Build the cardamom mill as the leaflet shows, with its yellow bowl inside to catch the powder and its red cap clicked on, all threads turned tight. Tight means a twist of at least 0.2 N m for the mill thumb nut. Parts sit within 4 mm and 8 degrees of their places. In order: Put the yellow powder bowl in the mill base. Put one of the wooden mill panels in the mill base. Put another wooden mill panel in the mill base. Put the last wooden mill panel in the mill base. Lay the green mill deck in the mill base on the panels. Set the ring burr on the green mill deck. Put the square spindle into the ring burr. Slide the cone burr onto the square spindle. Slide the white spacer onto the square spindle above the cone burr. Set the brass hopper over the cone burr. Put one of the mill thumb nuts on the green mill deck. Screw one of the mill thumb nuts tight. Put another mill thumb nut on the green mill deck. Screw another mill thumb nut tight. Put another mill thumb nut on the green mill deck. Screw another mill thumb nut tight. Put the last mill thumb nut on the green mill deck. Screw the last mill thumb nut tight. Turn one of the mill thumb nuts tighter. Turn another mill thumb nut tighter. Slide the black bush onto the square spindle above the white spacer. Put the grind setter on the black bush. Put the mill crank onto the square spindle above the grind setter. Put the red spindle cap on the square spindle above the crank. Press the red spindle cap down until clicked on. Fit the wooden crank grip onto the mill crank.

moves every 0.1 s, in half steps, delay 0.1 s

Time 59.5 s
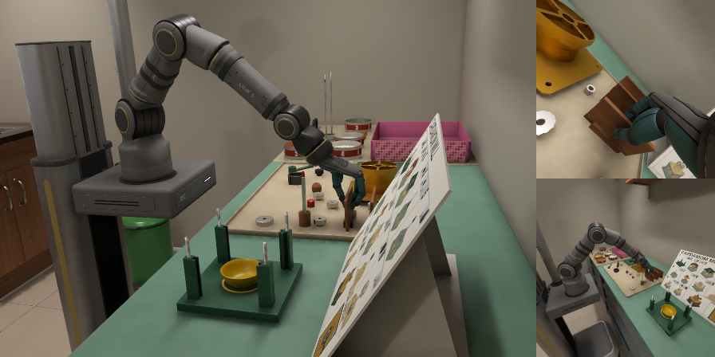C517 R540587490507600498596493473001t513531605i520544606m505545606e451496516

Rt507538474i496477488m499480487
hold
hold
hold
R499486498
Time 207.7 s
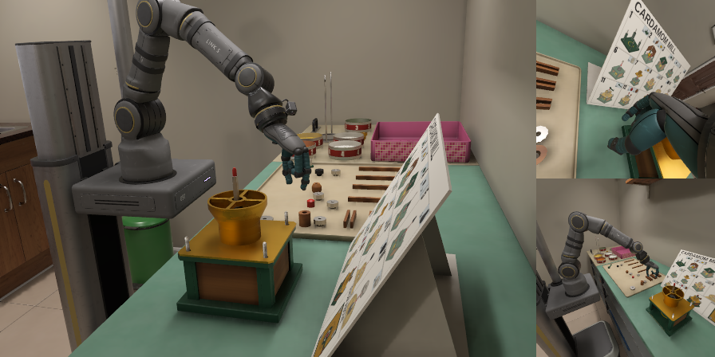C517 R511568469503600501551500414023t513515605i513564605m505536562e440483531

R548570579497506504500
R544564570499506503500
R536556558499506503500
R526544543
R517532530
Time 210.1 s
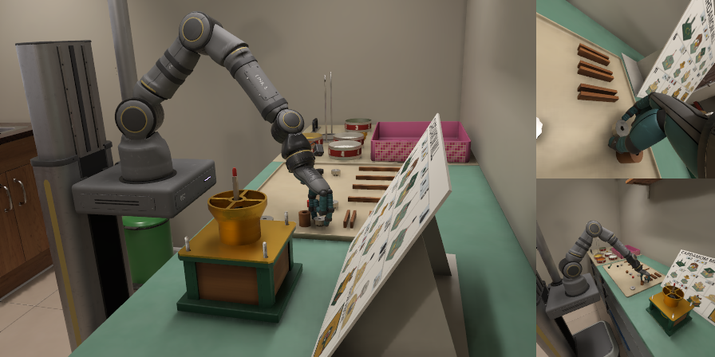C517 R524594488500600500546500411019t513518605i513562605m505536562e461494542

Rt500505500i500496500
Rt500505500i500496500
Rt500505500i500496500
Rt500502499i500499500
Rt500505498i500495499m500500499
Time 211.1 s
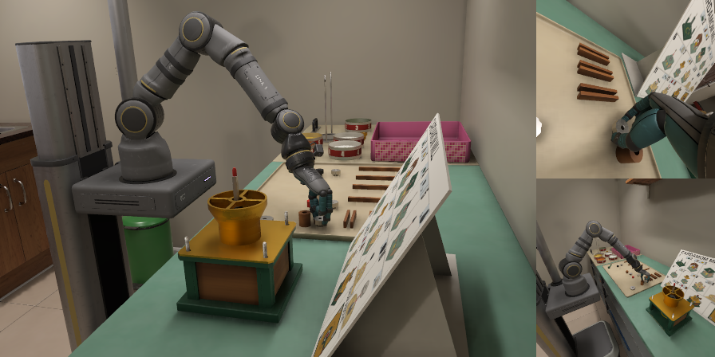C517 R523594488500600500546500411010t513524604i513557605m505537559e461494542

Rm500500497
hold
R500496500
R499484498500496500500m500500498
R498468496500490500500
R495448494500482500500
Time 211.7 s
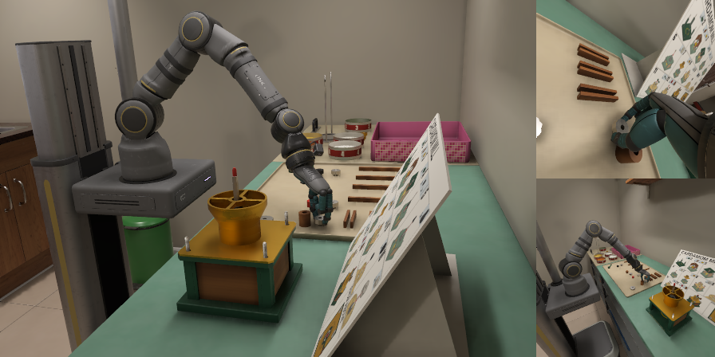C517 R523594488500600500546500411010t513524604i514557605m505537555e460494542

R491430491500476500500i500490497m500501498
R483410484500468500500
R475396477500462500500
R462392465500458500500
R453398456501456502500
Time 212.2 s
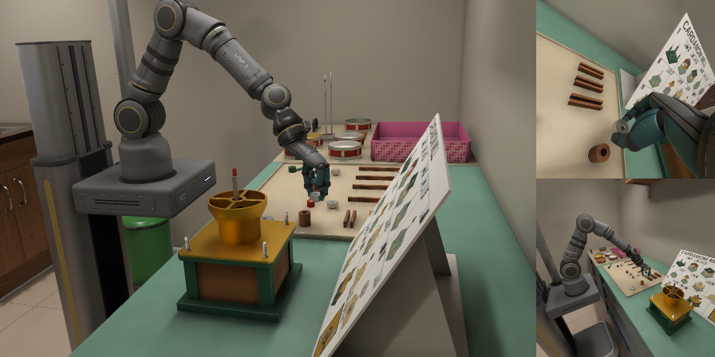C517 R521579486500600500561500421011t513524604i512557605m505538553e446485535

R443408448501456502500
R436418440502454499500
R428432433502454499500
R423444427502454499500
R417456423500454500500
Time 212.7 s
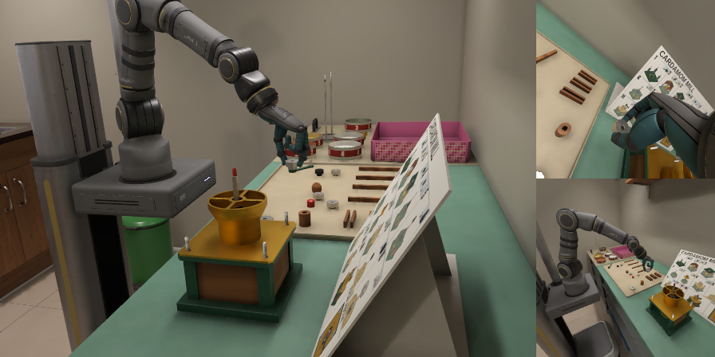C517 R507556474500600500586500449011t513524604i512557605m505538553e428480530

R412468419500454500500
R411482417500454500500
R411496417500456500500
R418516425500458500500
R428532436500464500500
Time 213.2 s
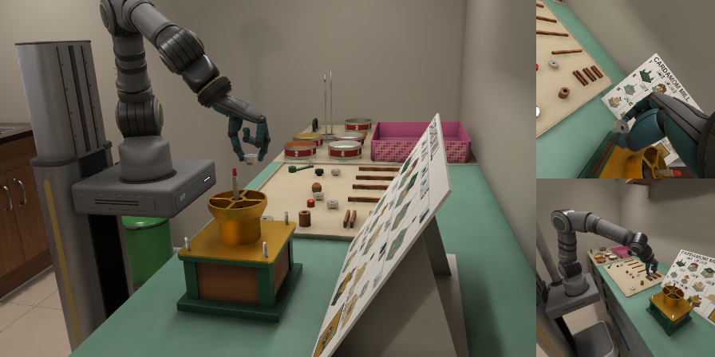C517 R490550457500600500598500479011t513524604i512557605m505538553e422482521

R444542450500470500500
R459542462500478500500
R475540477498486501500
R489534487
R498522496
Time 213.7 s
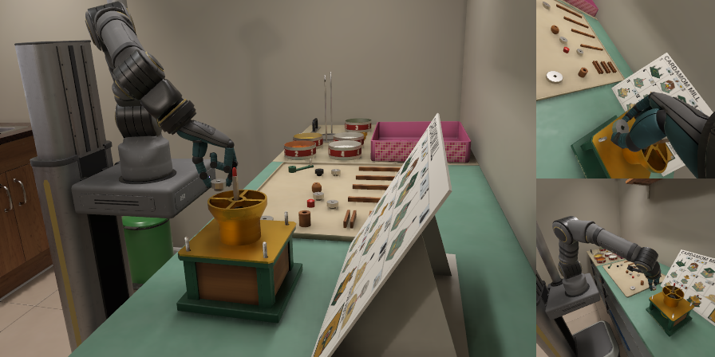C517 R475558444500600500600500505011t513524604i512557605m505538553e418489508

hold
Rt500510498
hold
hold
R500500500
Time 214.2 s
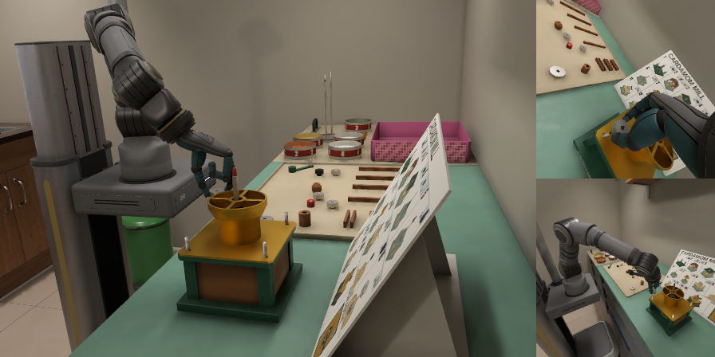C517 R474561444500600500600500506011t513524604i512557605m505538553e418490507

hold
R500504500502498499500
R500508500
R500512500
R500512500502500499500
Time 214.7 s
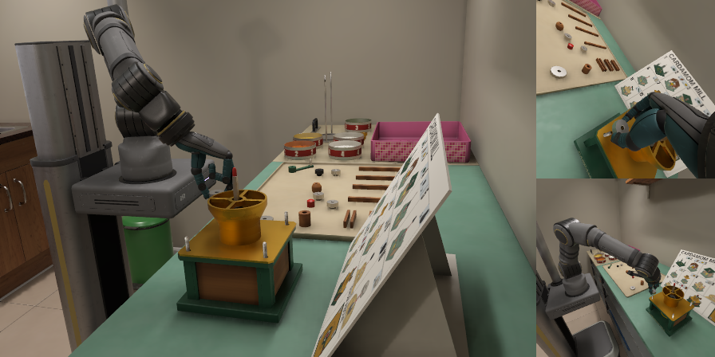C517 R474562444500600500600500507011t513524605i512557605m505538553e418490506

R500512500
R500512500
R500512500
R500512500
R502512499
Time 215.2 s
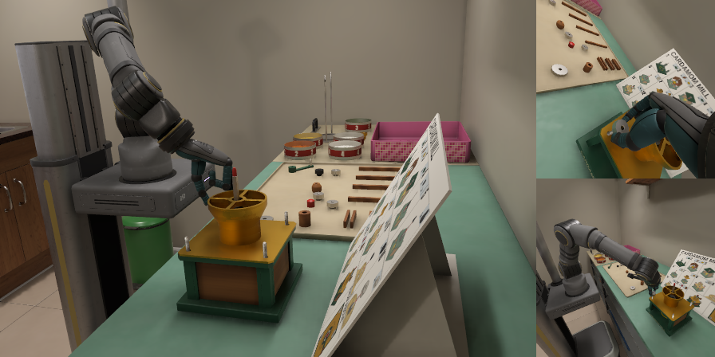C517 R474565444501600501600499507011t513524605i512557605m505538553e418491505

R502512499
R502512499
R500512500
R500512500t499511497i502490498
R500512500
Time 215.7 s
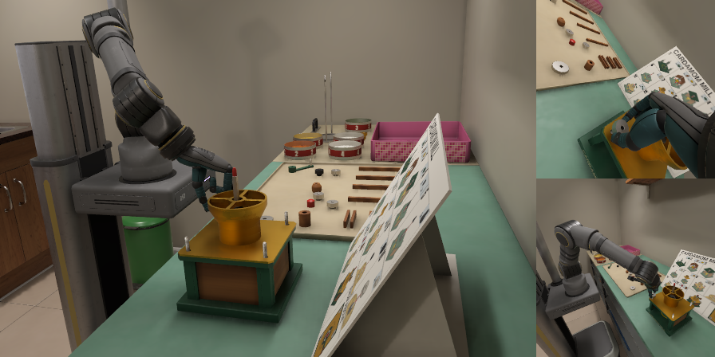C517 R474568443501600501600499507011t513524605i512557605m505538553e418492504

R503512501
R503512501
R502508499
hold
hold
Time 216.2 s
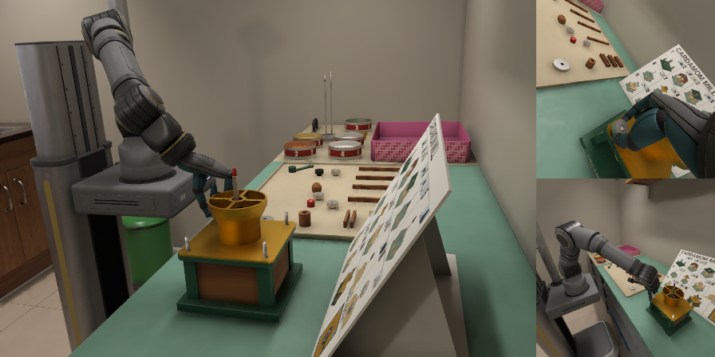C517 R474570444501600501600499507011t511524604i513557605m505538553e418493503

R502502499t501508498i501492498
Rt500503499i500497499
Rt500499500i500501500
Rt500499500
Rt500498500i500502500
Rt500498500i500503500
Rt500493500i500506500m500500502
Rt501493500i500506500m500499505
Ri500503500m500498506
Rm500499506
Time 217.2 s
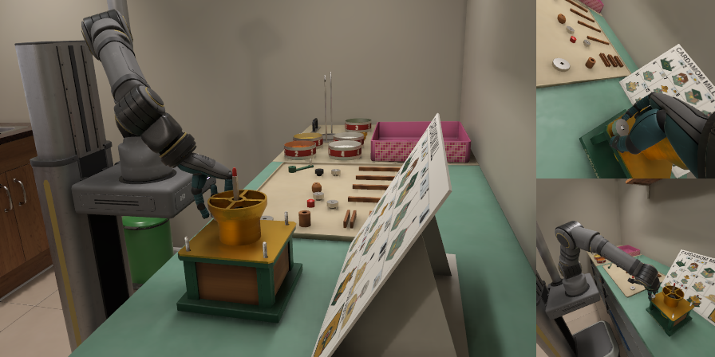C517 R474571443501600501600499507019t512518605i513562605m505537554e418493503

Rm500500505
hold
hold
R505498502
R511496504498500501500m500500501
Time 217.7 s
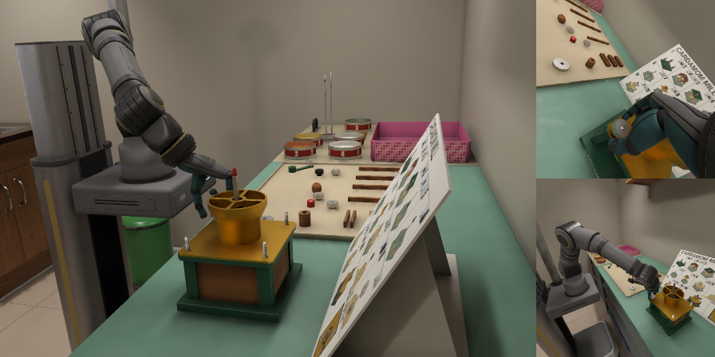C517 R474571443501600501600499507023t513514605i513564605m505536562e418493503

R517496512
R521498521
R525498523
R530498519
R531500509
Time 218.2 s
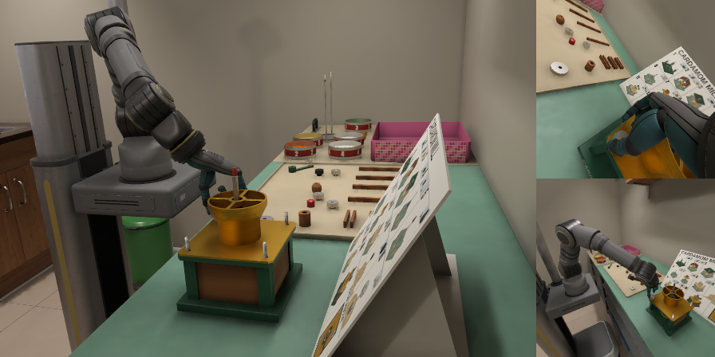C517 R478570447500600500600500507026t513512605i513564605m505536562e419492505

R532500497t500504500
R530500483
R522500473t498506499
R510500466t495505499
R495502462t492503499
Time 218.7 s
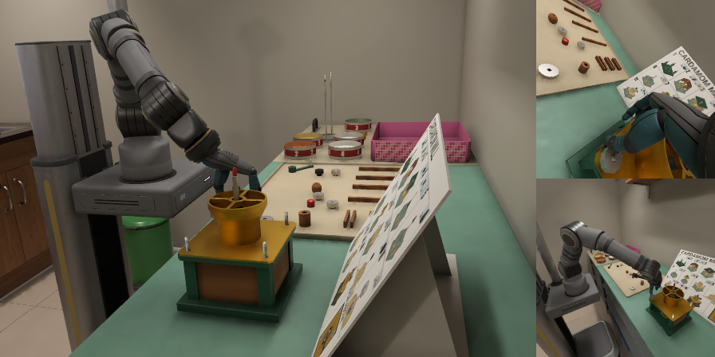C517 R484570445500600501600500506022t519516604i513564605m505536562e422493503

R479502468t491499500
R470502477t492496500
R467502492t494492501
R467502505t498490501
R475502517t501490501
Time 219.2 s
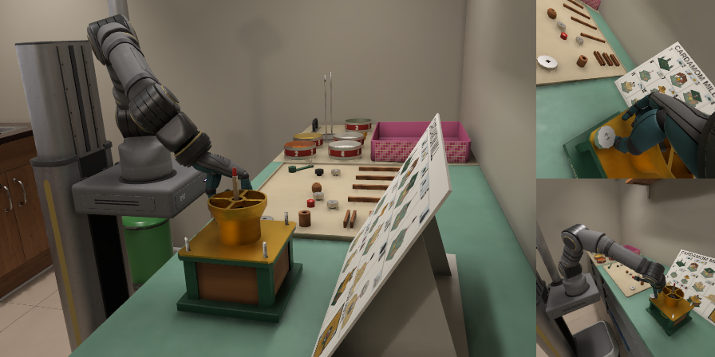C517 R480570441500600500600500507017t507520603i513564605m505536562e421496500

R482500522t503491501
R494500528t505494501
R501500529t507496501
R513500525t506499501
R522498518t505501500
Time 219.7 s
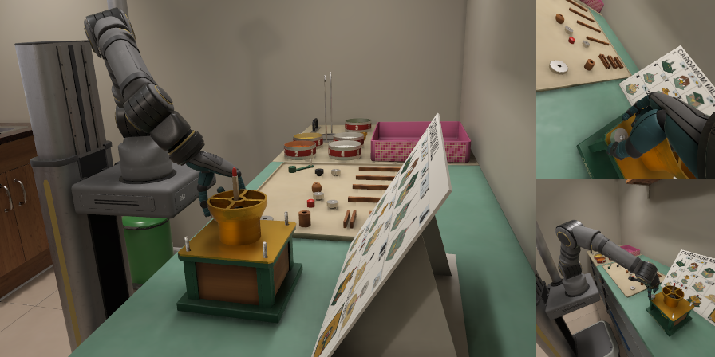C517 R477570446500600500600500507029t511509605i513564605m505536562e419492504

R530500507t501504500
R531500496t499505500
R528500484t498505500
R521500474t497506499
R508500467t494506499
